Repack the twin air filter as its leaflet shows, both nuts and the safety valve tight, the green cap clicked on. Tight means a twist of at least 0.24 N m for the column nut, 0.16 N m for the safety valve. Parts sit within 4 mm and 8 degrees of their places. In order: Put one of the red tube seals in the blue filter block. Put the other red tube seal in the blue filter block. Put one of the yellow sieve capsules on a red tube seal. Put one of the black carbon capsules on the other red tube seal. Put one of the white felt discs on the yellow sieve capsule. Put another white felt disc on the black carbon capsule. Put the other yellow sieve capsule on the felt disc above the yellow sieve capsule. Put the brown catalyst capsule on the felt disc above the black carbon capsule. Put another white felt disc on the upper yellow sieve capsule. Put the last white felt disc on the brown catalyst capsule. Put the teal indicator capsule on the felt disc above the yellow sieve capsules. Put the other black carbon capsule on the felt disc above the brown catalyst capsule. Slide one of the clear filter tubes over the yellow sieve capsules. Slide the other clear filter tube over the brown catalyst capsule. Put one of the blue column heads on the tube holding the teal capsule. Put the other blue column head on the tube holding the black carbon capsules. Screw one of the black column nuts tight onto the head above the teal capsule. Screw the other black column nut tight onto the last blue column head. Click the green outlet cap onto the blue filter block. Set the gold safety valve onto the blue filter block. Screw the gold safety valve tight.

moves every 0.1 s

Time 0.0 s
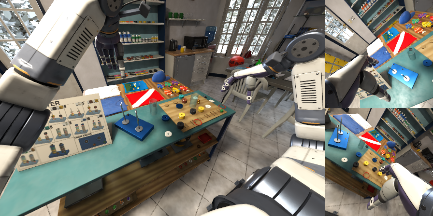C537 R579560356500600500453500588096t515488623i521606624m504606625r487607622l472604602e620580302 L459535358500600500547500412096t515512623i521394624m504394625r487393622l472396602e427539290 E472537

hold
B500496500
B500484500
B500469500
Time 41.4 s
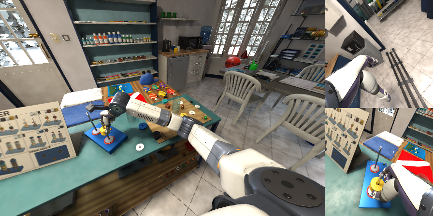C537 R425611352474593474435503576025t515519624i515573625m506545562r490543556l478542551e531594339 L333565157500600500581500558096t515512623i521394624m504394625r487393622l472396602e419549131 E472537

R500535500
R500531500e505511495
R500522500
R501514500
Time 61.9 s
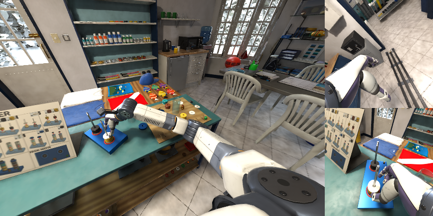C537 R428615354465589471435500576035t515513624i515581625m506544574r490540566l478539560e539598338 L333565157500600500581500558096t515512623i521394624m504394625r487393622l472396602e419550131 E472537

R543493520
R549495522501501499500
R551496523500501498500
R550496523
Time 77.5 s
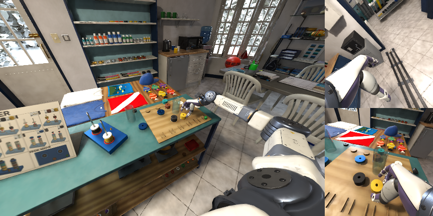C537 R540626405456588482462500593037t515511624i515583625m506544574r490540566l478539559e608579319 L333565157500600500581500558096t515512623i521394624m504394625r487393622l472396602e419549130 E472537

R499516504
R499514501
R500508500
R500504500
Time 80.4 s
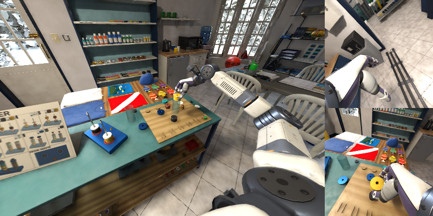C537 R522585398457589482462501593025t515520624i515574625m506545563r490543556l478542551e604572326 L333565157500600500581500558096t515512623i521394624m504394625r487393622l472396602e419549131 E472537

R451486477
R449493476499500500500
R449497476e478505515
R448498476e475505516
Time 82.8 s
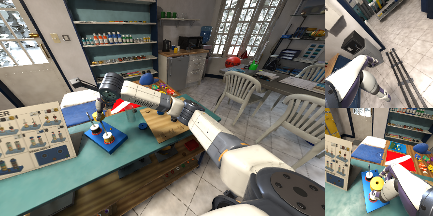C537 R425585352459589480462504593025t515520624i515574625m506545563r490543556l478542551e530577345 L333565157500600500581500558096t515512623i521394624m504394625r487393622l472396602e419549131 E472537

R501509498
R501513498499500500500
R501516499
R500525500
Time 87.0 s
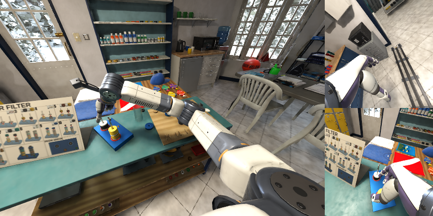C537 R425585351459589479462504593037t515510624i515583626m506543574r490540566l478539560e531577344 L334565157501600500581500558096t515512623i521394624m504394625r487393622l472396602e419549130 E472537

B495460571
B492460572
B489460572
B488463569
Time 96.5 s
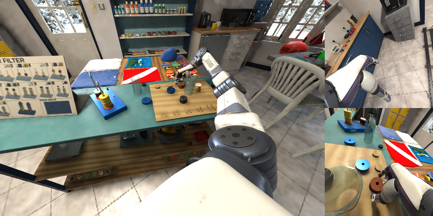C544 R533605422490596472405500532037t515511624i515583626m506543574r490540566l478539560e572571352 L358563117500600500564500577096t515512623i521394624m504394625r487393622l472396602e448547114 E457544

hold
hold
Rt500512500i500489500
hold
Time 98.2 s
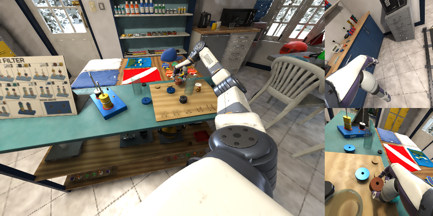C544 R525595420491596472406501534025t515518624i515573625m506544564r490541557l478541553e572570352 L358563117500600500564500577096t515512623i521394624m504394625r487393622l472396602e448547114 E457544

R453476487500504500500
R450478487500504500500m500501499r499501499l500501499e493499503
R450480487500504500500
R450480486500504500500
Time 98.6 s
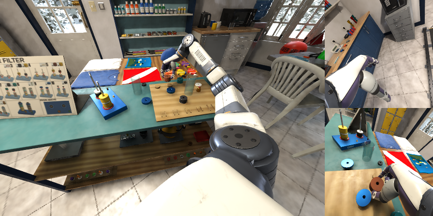C544 R505586415490596473408501539025t515518624i515573625m506544563r490542556l478542552e569569353 L358563117500600500564500577096t515512623i521394624m504394625r487393622l472396602e448547114 E457544

R449481486499504500500m500501499r500501499l500500499
R450480486499504500500
R450480487500504500500
R450480487500504500500
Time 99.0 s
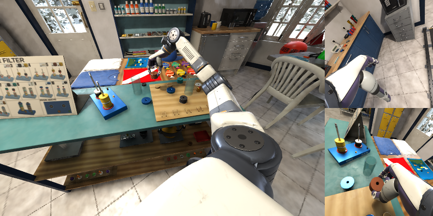C544 R485578409489596473410502544025t515518624i515573625m506545562r490543556l478542551e560569357 L358563117500600500564500577096t515512623i521394624m504394625r487393622l472396602e448547114 E457544

R450481486500504500500
R450480486500504500500
R450480487500504500500
R450480487500504500500e466488504
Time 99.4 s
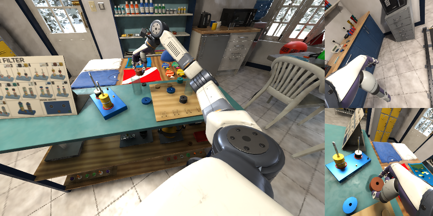C544 R464570403488596473413502549025t515518624i515573625m506545562r490543556l478542551e546567359 L358563117500600500564500577096t515512623i521394624m504394625r487393622l472396602e448547114 E457544

R450481486500504500500e464487503
R450480486500504500500e462486501
R449480486500503500500e459484499
R449480487501503500500e459481497
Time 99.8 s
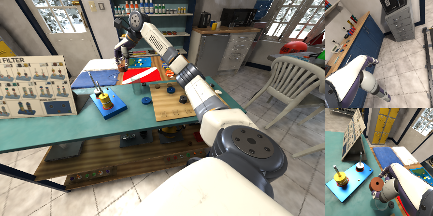C544 R443562398487596474415503553025t515518624i515573625m506545562r490543556l478542551e530560360 L359563117500600500564500577096t515512623i521394624m504394625r487393622l472396602e448547114 E457544

R450482487501503500500
R450484486500504500500
R449487486500505500500
R448492485500505500500
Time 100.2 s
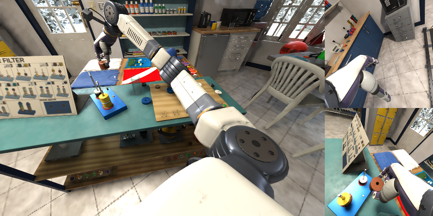C544 R422556392486596474419503558025t515518624i515573625m506545562r490543556l478542551e512553356 L358563117500600500564500577096t515512623i521394624m504394625r487393622l472396602e448547114 E457544

R449500486
R455505488
R466506491
R480503495
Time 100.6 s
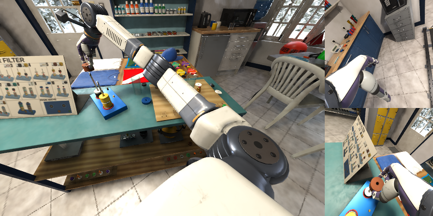C544 R407557388486596474420504559025t515518624i515573625m506545562r490543556l478542551e497548350 L359563117501600500564500577096t515512623i521394624m504394625r487393622l472396602e448547114 E457544

R493501498
hold
hold
hold
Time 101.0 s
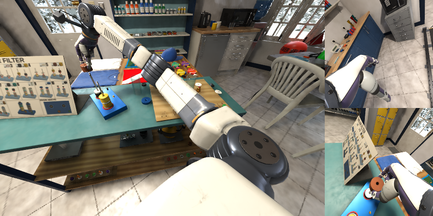C544 R405557387485596475420503560025t515518624i515573625m506545562r490543556l478542551e496548349 L358563117500600500564500577096t515512623i521394624m504394625r487393622l472396602e448547114 E457544

R500505500
R500510499
R500514500
R500516500
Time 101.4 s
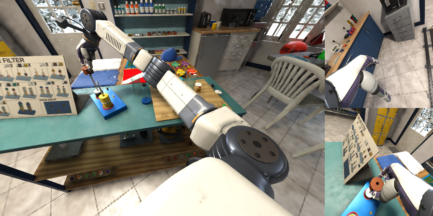C544 R405562387485596475420503560025t515518624i515573625m506545562r490543556l478542551e497550350 L358563117500600500564500577096t515512623i521394624m504394625r487393622l472396602e448547114 E457544

R500524500
R501533500
R501540500e512525506
R500541500
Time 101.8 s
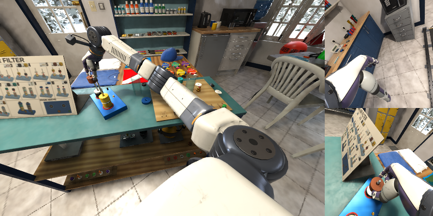C544 R405573387485596475420503560025t515518624i515573625m506545562r490543556l478542551e500559351 L359563117500600500564500577096t515512623i521394624m504394625r487393622l472396602e448547114 E457544

R500536500
R500531499
R500523500
R500515500
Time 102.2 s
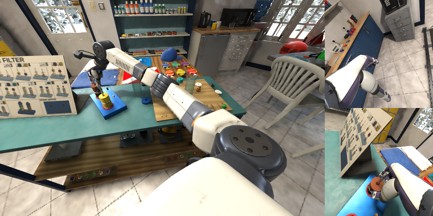C544 R405586387485596475420503560025t515518624i515573625m506545562r490543556l478542551e503567352 L358562117500600500564500577096t515512623i521394624m504394625r487393622l472396602e448547114 E457544

R500507500
hold
hold
Rt500508499i501493499
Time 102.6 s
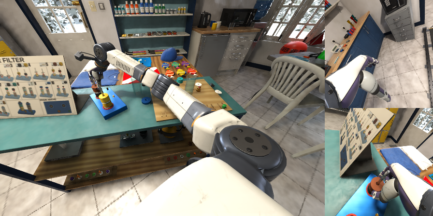C544 R405588387485596475420503560026t515518624i515573625m506545562r490543556l478542551e503568352 L358562117500600500564500577096t515512623i521394624m504394625r487393622l472396602e448547114 E457544

Rt500499500i500499500
Rt500498500i500502500
Rt500496500i500504500
Rt500496500i500506500m500499503r500499502l500499501
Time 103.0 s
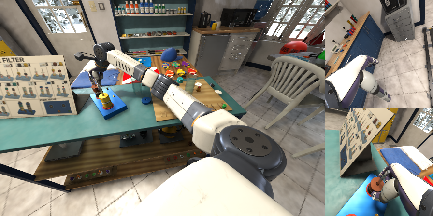C544 R405588387485596475420503560030t515516624i515576625m506545562r490543556l478542551e503568352 L358562117500600500564500577096t515512623i521394624m504394625r487393622l472396602e448547114 E457544

Ri500505500m500499506r500497503l501497503
Rr500498506l501498505
Rm500500506r500499504
R501495500m500500505
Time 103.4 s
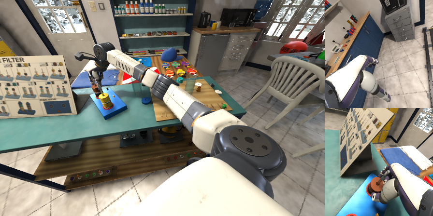C544 R405588387485596475420503560034t515513624i515580625m506544570r490540561l478539556e503568352 L358562117500600500564500577096t515512623i521394624m504394625r487393622l472396602e448547114 E457544

R502486501m500499505r500500502l500501503
R509481502500501500500r500500502
R520482504r500500502l500500502
R535488508500502500500r500500502
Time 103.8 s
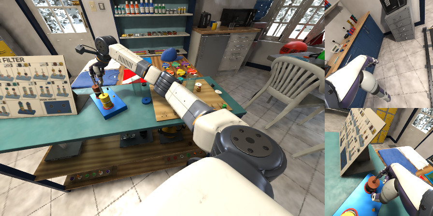C544 R411581388485596475420503560034t515512624i515580625m506543574r490540564l478540558e506565354 L359563117501600500564500577096t515512623i521394624m504394625r487393622l472396602e448547114 E457544

R547493512500503500500r500500502l501500501
R555496513499503501500r500500502l501500501e550508513
R556496512499502501500e551506510
R556496512500502500500e551505506
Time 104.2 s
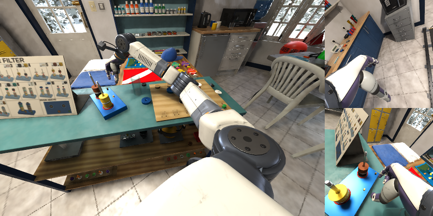C544 R432579393483595476423502564034t515512624i515580625m506543574r490540566l479540559e524569358 L358563117500600500564500577096t515512623i521394624m504394625r487393622l472396602e448547114 E457544

R556496512500503500500
R556496513499503500500
R556497513499503500500
R556497513500502500500
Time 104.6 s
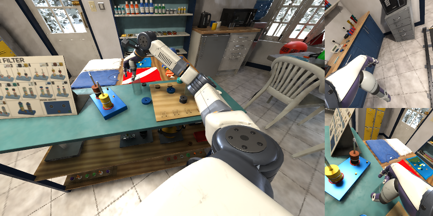C544 R452578398481595476426502567034t515512624i515580625m506543574r490540566l479540559e544570359 L358563117500600500564500577096t515512623i521394624m504394625r487393622l472396602e448547114 E457544

R556496512500502500500
R556496512499503500500
R556497513499503500500
R556496513500503500500
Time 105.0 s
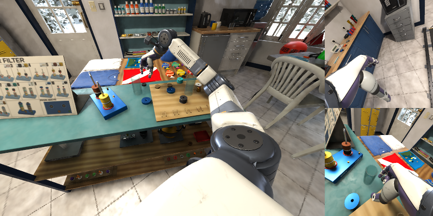C544 R478576404480595477429502570034t515512624i515580625m506543574r490540566l479540559e562570356 L358563117500600500564500577096t515512623i521394624m504394625r487393622l472396602e448547114 E457544

R555496513500502500500
R555496512500502500500
R555497512500503501500e537488484
R556497512500503501500e536484483
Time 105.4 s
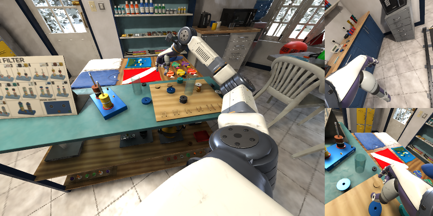C544 R501575409478595478431501573034t515512624i515580625m506543574r490540566l479540559e577566350 L358563117500600500564500577096t515512623i521394624m504394625r487393622l472396602e448547114 E457544

R556496513499503500500
R556496513499503500500
R555497513500503500500
R555498512500503500500
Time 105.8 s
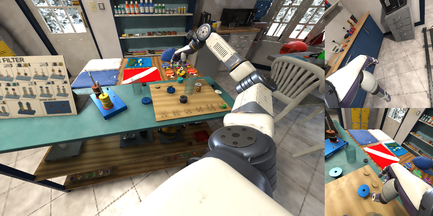C544 R521573414477595478434501575034t515512624i515580625m506543574r490540566l479540559e589560343 L358562117500600500564500577096t515512623i521394624m504394625r487393622l472396602e448547114 E457544

R556499512500503500500
R556504512500503500500
R554510512500503500500
R553517512500503500500
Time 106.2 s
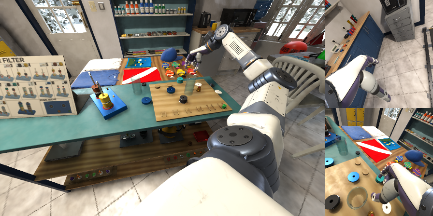C544 R546576419475595480438501578034t515512624i515580625m506543574r490540566l479540559e596555338 L358563117500600500564500577096t515512623i521394624m504394625r487393622l472396602e448547114 E457544

R549524511500503501500
R545532510500503501500
R539538509500503500500
R531537507500503500500
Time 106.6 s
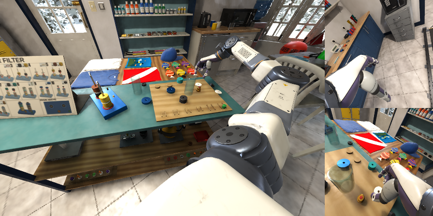C544 R564589423474594480441500581034t515512624i515580625m506543574r490540566l479540559e599552334 L358562117500600500564500577096t515512623i521394624m504394625r487393622l472396602e448547114 E457544

R521530505500503500500
R512519502
hold
hold
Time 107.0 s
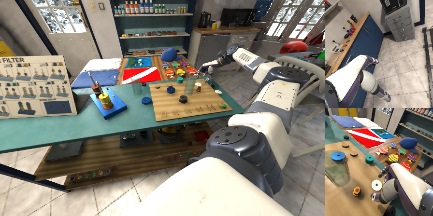C544 R568596424473594481443500582034t515512624i515580625m506543574r490540566l479540559e599552334 L358562117500600500564500577096t515512623i521394624m504394625r487393622l472396602e448547114 E457544

hold
R500500501
hold
R500500500
R500501500
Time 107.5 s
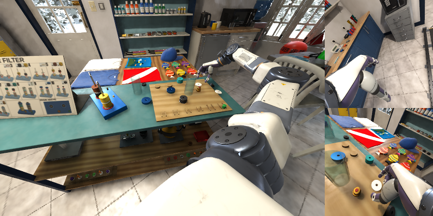C544 R568596424473594481443500582034t515512624i515580625m506543574r490540566l479540559e599552334 L358562117500600500564500577096t515512623i521394624m504394625r487393622l472396602e448547114 E457544

R498508504
R497516509
R496521512
R497521511
